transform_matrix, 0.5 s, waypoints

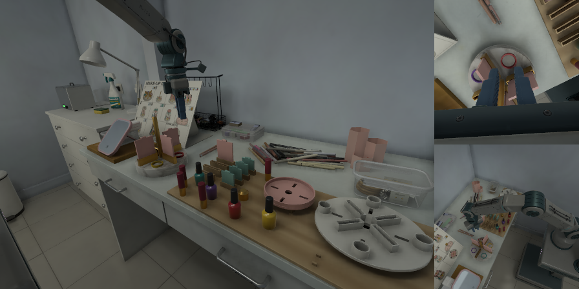R 656 172 180, 2 0 -100, -49 -87 -1, 20. Base. Camera 177 -368 349, 72 59 -37, 61 -79 -7
matrix: 0.871 -0.490 0.017 0.656 -0.491 -0.871 -0.001 0.172 0.015 -0.007 -1.000 0.180; gripper: 0.020
base: 0.000 0.000 0.000

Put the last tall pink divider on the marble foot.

matrix: 0.241 -0.971 0.006 0.682 -0.971 -0.241 -0.007 0.059 0.008 -0.004 -1.000 0.174
base: 0.000 0.000 0.001
